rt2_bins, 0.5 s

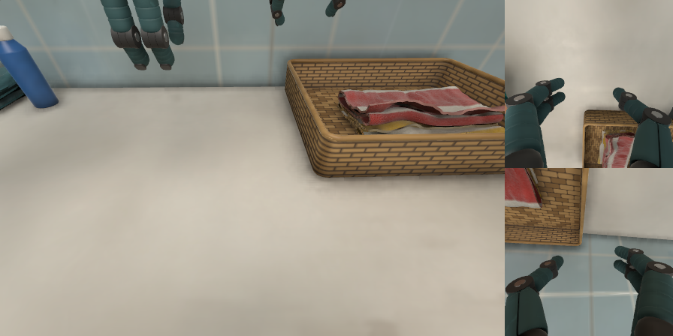R 633 -89 205, 63 11 -77, -19 98 -2, 75, tips 0 -47 146, 12 46 146, -12 46 147. L 447 91 199, 0 1 -100, 100 1 0, 72, tips 0 45 146, 12 -44 147, -12 -44 146. Base. Head 0 42. Camera 192 0 248, 74 0 -67, 0 -100 0

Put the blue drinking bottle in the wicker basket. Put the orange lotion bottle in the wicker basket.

0 128 128 128 128 128 128 102 128 128 128 128 128 128 128 128 128 128 128 128 128 128 128 109 128 128 128 128 128 128 128 128 128 128 199 128 128 128
